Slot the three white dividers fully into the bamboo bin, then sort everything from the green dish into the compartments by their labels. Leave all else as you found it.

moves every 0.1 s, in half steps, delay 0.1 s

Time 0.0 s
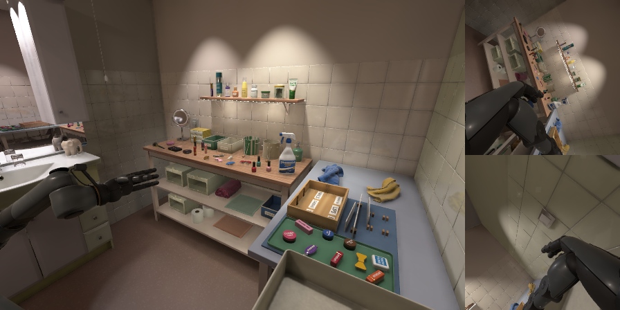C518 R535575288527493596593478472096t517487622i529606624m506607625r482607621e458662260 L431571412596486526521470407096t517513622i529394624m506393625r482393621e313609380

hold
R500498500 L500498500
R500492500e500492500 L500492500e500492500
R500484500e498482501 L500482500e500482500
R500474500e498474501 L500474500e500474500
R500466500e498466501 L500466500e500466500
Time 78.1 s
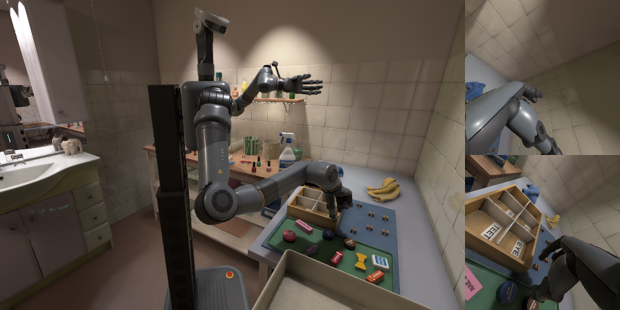C518 R595612412522596484578492562031t517516623i527583625m506544574r487541566e486572367 L592496501570486430429470436096t517513622i529394623m506393625r482393621e506534588

R514514462485530484500t500508499i499486498m500500499r500500499e471536549
R516516458485532484500t500499500i500498500m500499500r500500501
R516518461484532482500i500501500r500500501
R512520469484532482500m500500501
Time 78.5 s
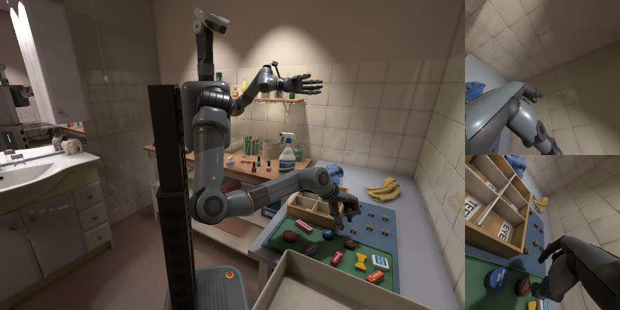C518 R599616403528591469589488544030t517515624i526578625m506543575r487540567e481579378 L592496501570486430429470436096t517513622i529394623m506393625r482393621e506534588

R509522476484532482500
R508522481485530484500i500501500
R504520489485528486500
R504516495488524487500
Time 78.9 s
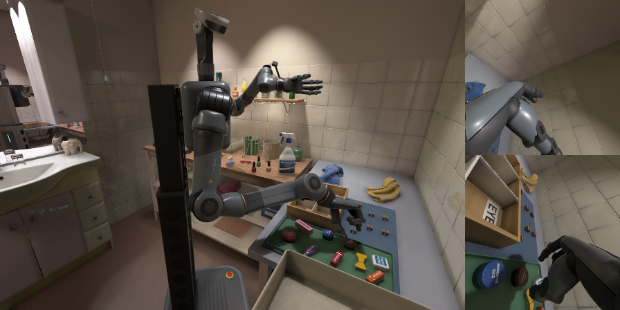C518 R600620399529583453595481525033t517512624i527580625m506544575r487540567e478585392 L592496501570486430429470436096t517513622i529394623m506393625r482393621e506534588

R502512499491516492500
R500508500494510495500
hold
hold
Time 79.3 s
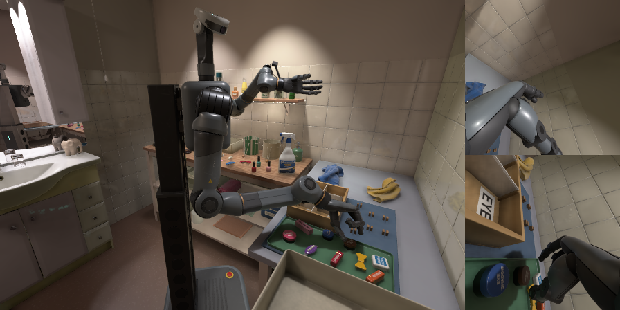C518 R601622399528580447596477517033t517512624i527580625m506544575r487540567e478587398 L592496501570486430429470436096t517513622i529394623m506393625r482393621e506534588

hold
R499514498
R496528498
R496532498
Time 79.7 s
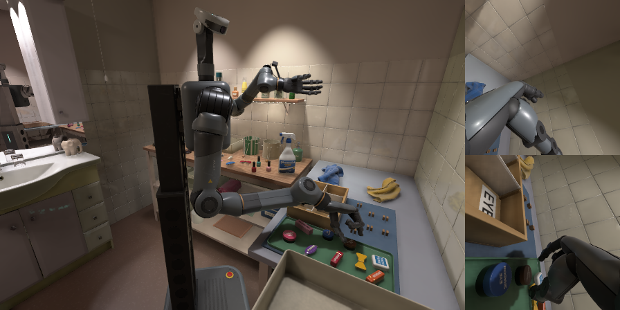C518 R600625398529580447596477518033t517512624i527580625m506544575r487540567e477587398 L592496501570486430429470436096t517513622i529394623m506393625r482393621e506534588

R497528500
R500524500
R500520500
R500512500
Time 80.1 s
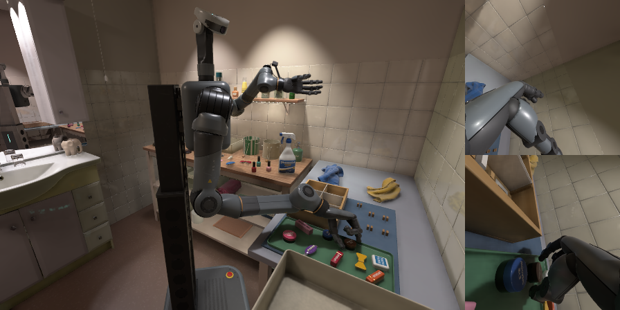C518 R600629398529580447596477518033t517512624i527580625m506544575r487540567e477587399 L592496501570486430429470436096t517513622i529394623m506393625r482393621e506534588

R499506498500502500500
hold
Rt502503500i500497500
Rt501505500i499495500
